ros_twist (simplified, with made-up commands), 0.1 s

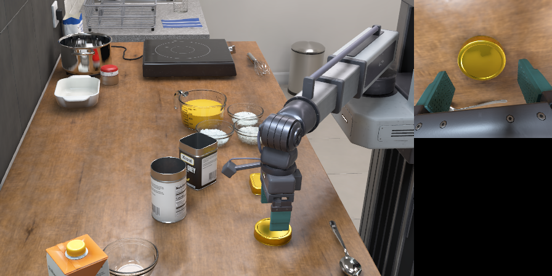R 422 514 61, 0 0 -100, 0 -100 0, 94. Camera 665 1523 738, -9 -89 -44, -100 9 2

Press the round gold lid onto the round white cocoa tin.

twist: {linear: {x: 0.000, y: 0.000, z: -0.043}, angular: {x: 0.00, y: 0.00, z: 0.00}}
gripper: {position: 0.094}
